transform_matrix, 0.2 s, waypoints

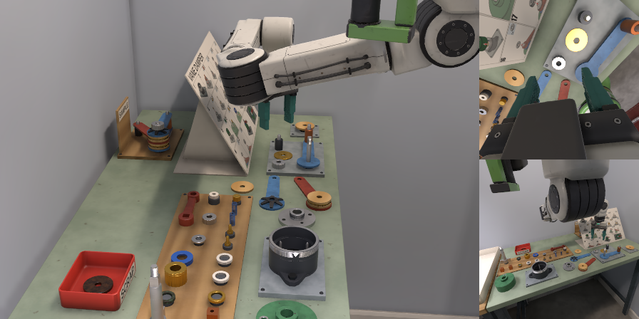R 720 -232 992, 0 0 -100, -56 -83 0, 67. Base. Camera 261 1188 1603, 33 -84 -44, -93 -37 0
matrix: 0.828 -0.561 -0.003 0.720 -0.561 -0.828 0.004 -0.232 -0.004 -0.001 -1.000 0.992; gripper: 0.067
base: 0.000 0.000 0.000

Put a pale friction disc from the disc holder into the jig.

matrix: 0.783 -0.622 0.002 0.718 -0.622 -0.783 0.003 -0.295 -0.001 -0.004 -1.000 0.993
